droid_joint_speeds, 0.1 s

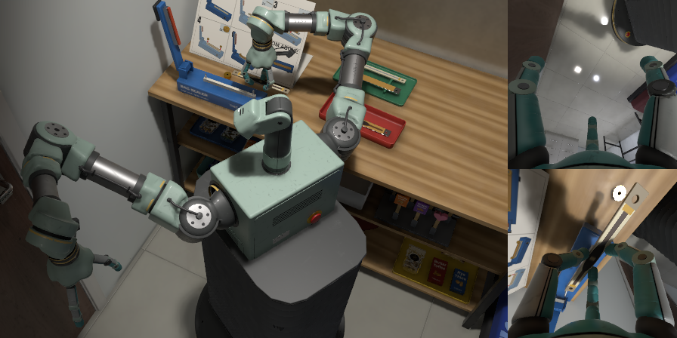R joints 106 52 -96 109 -117 113 82, 462 -267 915, 1 0 -100, -48 88 -1, 32, tips 0 -14 146, 25 15 147, -25 15 147. L joints 116 31 45 125 10 125 58, 47 503 1051, 0 0 -100, 0 -100 0, 142, tips 0 82 147, 71 -41 147, -71 -41 147. Torso joints 243. Camera -587 496 2187, 49 -34 -80, -57 -82 1

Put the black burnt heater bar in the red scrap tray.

[0.09, 0.68, -0.04, 0.56, -0.07, 0.09, -0.10, 0.88, 0.000, 0.000, 0.000, 0.000, 0.000, 0.000, 0.000, 0.000, 0.000, 0.00, 0.00, 0.00, 0.00, 0.00, 0.00, 0.00, 0.00, 0.000, 0.000, 0.000, 0.000, 0.000, 0.000, 0.000, 0.000, 0.000, 0.000]
